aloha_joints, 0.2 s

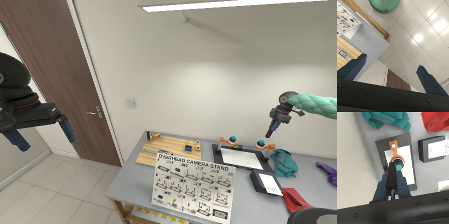R joints 58 101 -67 94 95 -82 -66, 514 -872 326, 0 0 -100, -87 49 0, 17. L joints 107 64 -82 136 -68 101 -106, 499 252 538, 0 0 -100, 0 100 0, 110. Torso joints 860. Base. Camera 145 -30 794, 83 -25 -50, -29 -96 0
[1.869, 1.125, -1.432, 2.371, -1.186, 1.755, -1.851, 1.00, 1.020, 1.760, -1.165, 1.642, 1.653, -1.425, -1.157, 0.16, 0.860, 0.000, 0.000, 0.000]

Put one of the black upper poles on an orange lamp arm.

[1.866, 1.126, -1.434, 2.371, -1.191, 1.753, -1.852, 1.00, 1.042, 1.796, -1.218, 1.624, 1.668, -1.398, -1.214, 0.01, 0.862, 0.000, 0.000, 0.000]
